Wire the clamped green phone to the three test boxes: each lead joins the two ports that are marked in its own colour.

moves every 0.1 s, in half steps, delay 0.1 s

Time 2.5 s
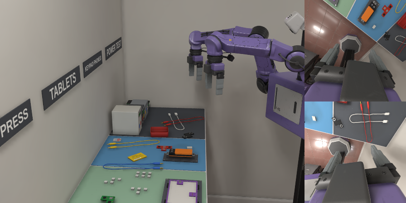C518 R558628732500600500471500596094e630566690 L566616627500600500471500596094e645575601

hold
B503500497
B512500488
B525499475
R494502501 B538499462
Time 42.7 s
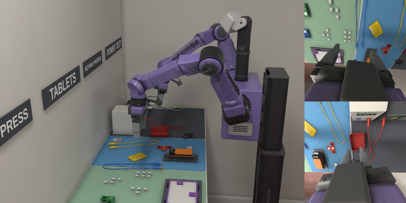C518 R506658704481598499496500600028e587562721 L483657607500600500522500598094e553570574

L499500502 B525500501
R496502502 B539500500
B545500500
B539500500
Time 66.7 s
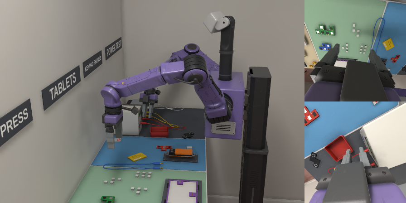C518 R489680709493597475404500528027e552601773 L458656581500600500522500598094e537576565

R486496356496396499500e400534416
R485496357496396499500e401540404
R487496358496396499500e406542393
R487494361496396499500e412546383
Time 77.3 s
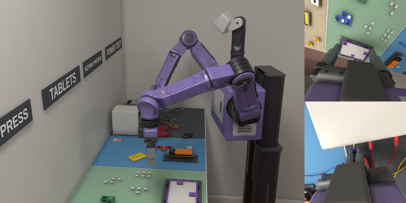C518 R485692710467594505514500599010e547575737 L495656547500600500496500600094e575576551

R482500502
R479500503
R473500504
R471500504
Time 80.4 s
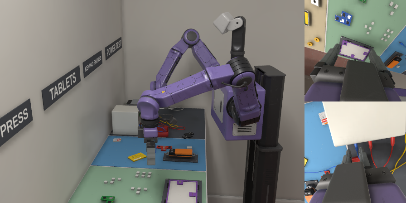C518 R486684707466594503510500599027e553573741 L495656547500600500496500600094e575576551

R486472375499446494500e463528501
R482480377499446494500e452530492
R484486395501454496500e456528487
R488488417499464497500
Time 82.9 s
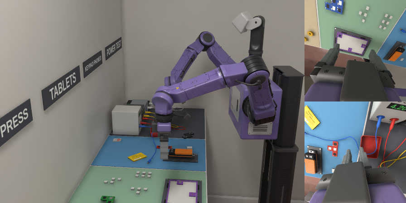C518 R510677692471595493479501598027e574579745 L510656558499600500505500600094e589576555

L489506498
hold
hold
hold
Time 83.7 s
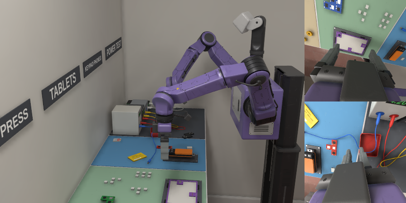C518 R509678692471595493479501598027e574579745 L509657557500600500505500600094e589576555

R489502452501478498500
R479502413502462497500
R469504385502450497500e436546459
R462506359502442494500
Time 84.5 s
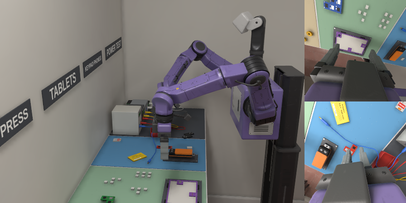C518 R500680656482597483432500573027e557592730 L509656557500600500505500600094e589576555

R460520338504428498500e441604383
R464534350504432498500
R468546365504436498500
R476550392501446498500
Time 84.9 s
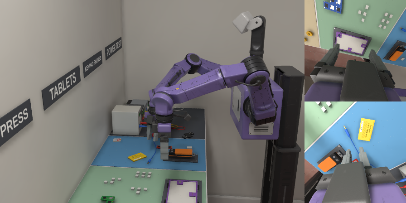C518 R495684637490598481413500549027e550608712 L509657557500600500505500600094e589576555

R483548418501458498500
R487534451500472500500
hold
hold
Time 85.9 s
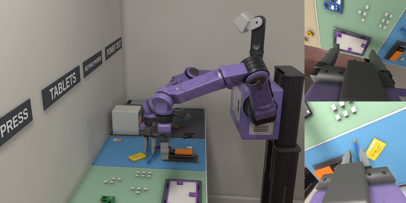C518 R493690626494598480405500531027e549619700 L509656557500600500505500600094e589576555

R500554500
R498560499
R498554499
R500544500
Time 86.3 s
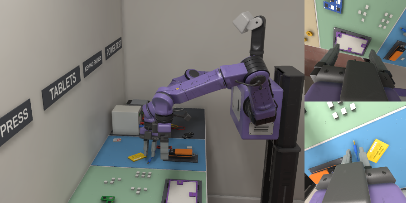C518 R493697626493598481405500532027e549623698 L509657557500600500505500600094e589576555

R500528500
hold
hold
R500502500499500502473
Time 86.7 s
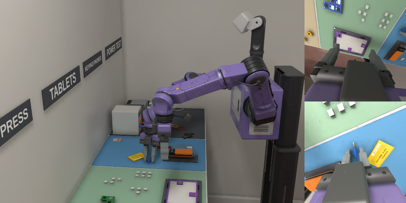C518 R493702626493598481405500532027e549625697 L509656557500600500505500600094e589576555

hold
hold
R502500501500500500500
hold
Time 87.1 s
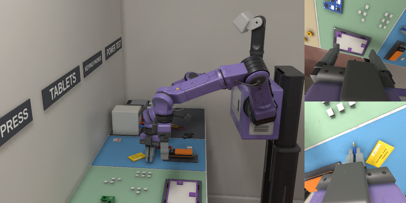C518 R493702626493598481405499532010e549625698 L509657557500600500505500600094e589576555

hold
hold
R500500500
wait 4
R500472500500504500500
R499442502500506500500e499472512
R497406512500512500500
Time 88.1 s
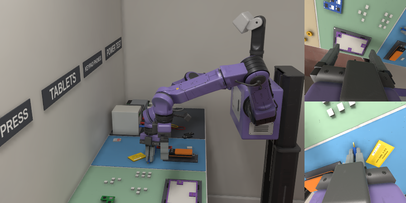C518 R493698626492598481406499534010e549623698 L509657557500600500505500600094e589576555

R494386527500516500500
R485378558500522500500
R475378587500528500500
R471386615498532499500
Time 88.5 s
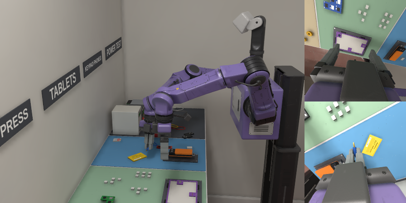C518 R491682632490598482409499542010e549612705 L509657557500600500505500600094e589576555

R468394633498536499500e513428603
R474408646498538499500e519436612
R480420658500540500500e526442616
R489438666500540500500
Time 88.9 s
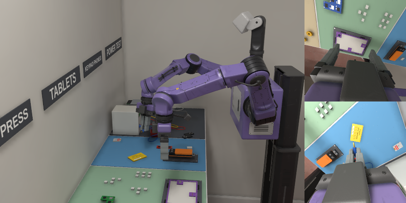C518 R486668652487598483419499558010e552602721 L509657557500600500505500600094e589576555

R498454672500540500500
R507470676500538500500
R513482678500538500500e557468620
R518490678501538498500e560480618
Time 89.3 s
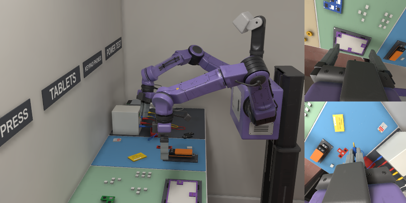C518 R486661681482597486434499575010e559594739 L509656557500600500505500600094e589576555

R522496679501538498500e563490615
R522500679501538498500
R524502680500538500500
R524502680500536500500
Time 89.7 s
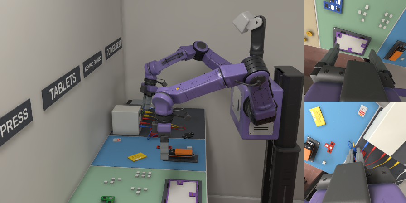C518 R489661707480597489449499586010e568593756 L509656557500600500505500600094e589576555

R524502680500538500500e575514589
R525506678500538500500e572522582
R527510678501538498500e575528579
R533520677501538498500e573532574
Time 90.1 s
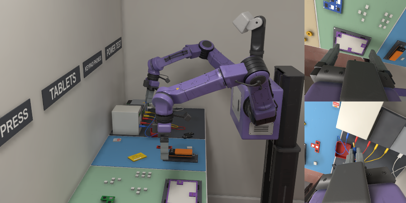C518 R492661733478597493467500594010e579595769 L509656557500600500505500600094e589576555

R540530674501540498500e574538569
R547548667500540500500
R556566656500540500500
R564586642500540500500
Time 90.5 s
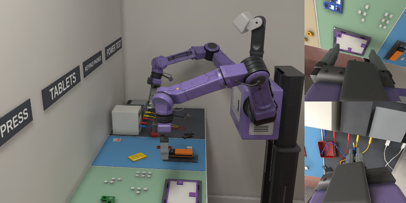C518 R498668758477597497487500599010e590601780 L509656557500600500505500600094e589576555

R566602624500538500500
R552612602501538498500e548566540
R528612579501536498500
R496598555501530498500
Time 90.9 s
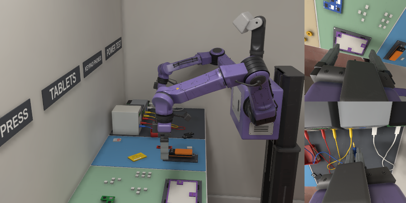C518 R505682772477597501504500600010e599611787 L509656558500600500505500600094e589576555

R469576535502522501500
R451548520502514501500
R446524512
R457510507
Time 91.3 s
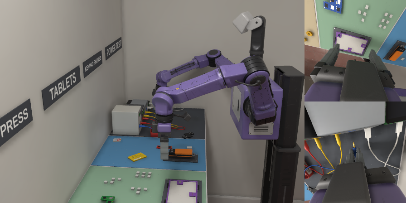C518 R499692777478597504514499599010e591611784 L509657557500600500505500600094e589576555

R473502504
hold
hold
hold
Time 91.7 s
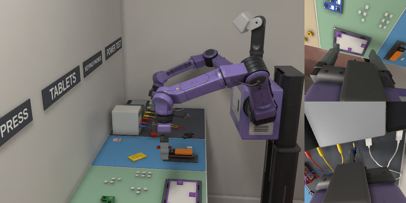C518 R497692777477597504514500599010e588610782 L509656557500600500505500600094e589576555

hold
hold
hold
R499500497
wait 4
R496502502
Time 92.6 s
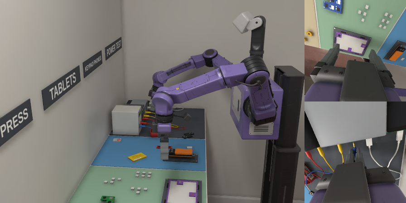C518 R497692777477597504514499599010e588610782 L509656557500600500505500600094e589576555

R492504502
R486504503
R483502503
R482500502
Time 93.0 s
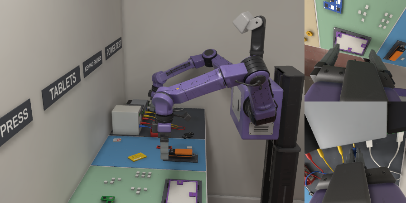C518 R495692777477597504514499599010e586610781 L509656557500600500505500600094e589576555

R482498502
R481498504
R479498503
R473498504
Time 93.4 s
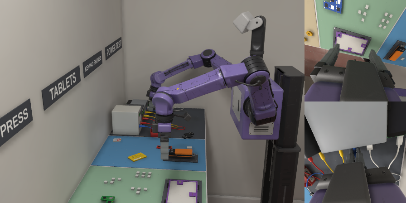C518 R493692778478597504514500599010e584610780 L509656557500600500505500600094e589576555

R471498504501500503500
R468498505 L498500499
R463500504
L496502499
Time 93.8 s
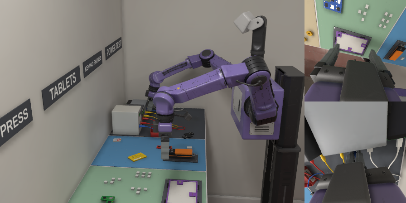C518 R491692778480598503514500599010e581610778 L509656557500600500505500600094e589576555

R479500503
R492500502
R503500499 L494504501
R506500499
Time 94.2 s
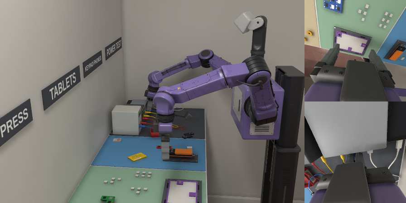C518 R491692778479598504514499599010e581610778 L509656557500600500505500600094e589576555

L497502501
hold
R504498498 L499500502
hold
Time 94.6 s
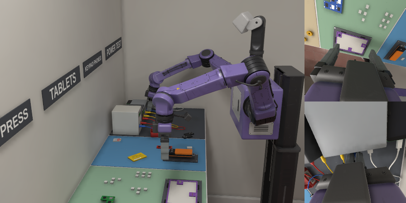C518 R491692778477597504514499599010e582609779 L509656557500600500504500600094e589576555

hold
R501498498500500500500 B500500500
hold
hold
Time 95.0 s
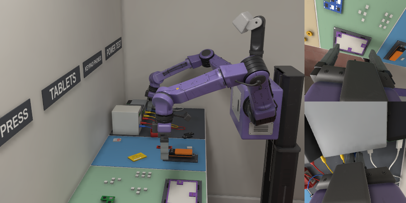C518 R491692778477597504514499599010e582609779 L509656557500600500504500600094e589576555

hold
R500500500
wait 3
R500500500500500500517
hold
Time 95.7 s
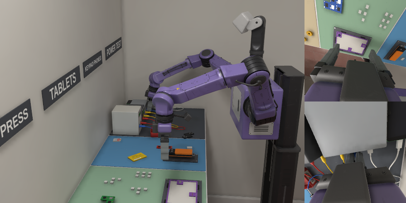C518 R491692778477597504514499599011e582610779 L509656557500600500504500600094e589576555

hold
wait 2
R509484497
R524462497499500502533
R543436493499500497500
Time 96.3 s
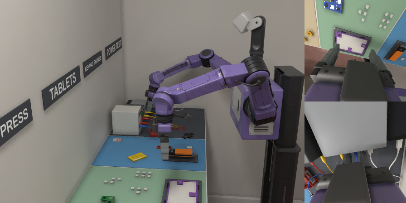C518 R492691778477597504514499599031e584609780 L509657557500600500504500600094e589576555

R562416491497500491500
R578406488496500481500
R592400485494500469500e551472510
R592410485495500465500e541472504
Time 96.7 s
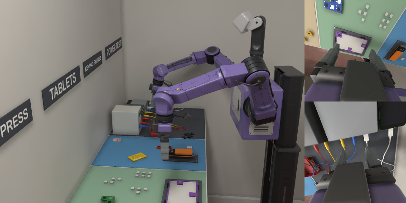C518 R504676776485599502514500599060e593605782 L509656557500600500504500600094e589576555

R584422487495500465500e527474499
R562446491496498473500
R538468494
hold
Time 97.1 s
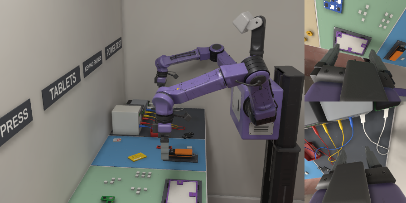C518 R513668775497600500514500599060e597602783 L509656557500600500504500600094e589576555

hold
hold
R500498500
hold
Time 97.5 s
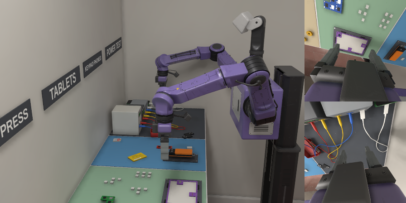C518 R513668775499600500514500599060e597601782 L509656557500600500504500600094e589576555

hold
hold
hold
hold
